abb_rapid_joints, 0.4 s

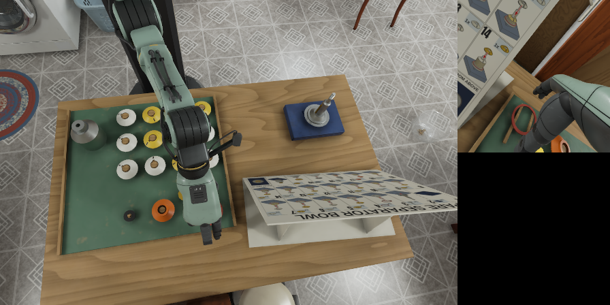R joints -16 26 78 -10 -69 16, 736 172 62, 0 0 -100, 100 0 0, 115, tips 20 -13 147, 31 125 149, 8 126 150, -13 49 79. Torso joints 737. Base. Camera 821 172 707, -34 11 -94, 15 99 6
MoveAbsJ [-15.9,26.4,77.9,-9.8,-68.8,16.3], vmax, fine, tool0;
g_MoveTo 115.2;
Set_thumb [19.7,-13.2,147.3];
Set_index [31.1,125.3,149.2];
Set_middle [8.0,125.5,150.2];
Set_ring [-13.4,48.6,79.3];
Set_torso [737.1];
Set_base [0.0,0.0,0.0];

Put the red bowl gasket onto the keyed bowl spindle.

MoveAbsJ [-16.1,24.7,78.4,-11.1,-64.7,17.2], vmax, fine, tool0;
g_MoveTo 94.1;
Set_thumb [19.9,3.2,149.3];
Set_index [30.7,111.1,150.0];
Set_middle [8.0,114.9,150.2];
Set_ring [-13.4,49.0,78.8];
